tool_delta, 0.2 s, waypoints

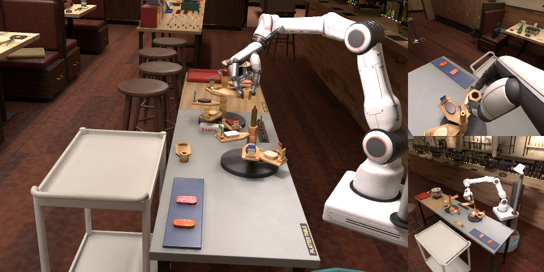R 186 487 1610, 15 88 -45, -94 -1 -34, 12, tips 21 45 176, 22 92 178, 9 64 88, -14 60 80, -31 59 73. Base. Camera 789, 2 39 92, 100 -5 0

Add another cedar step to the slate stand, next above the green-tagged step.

R489493501504501495488t502525492i504475492m500500500r499500500l501500500 B500500500
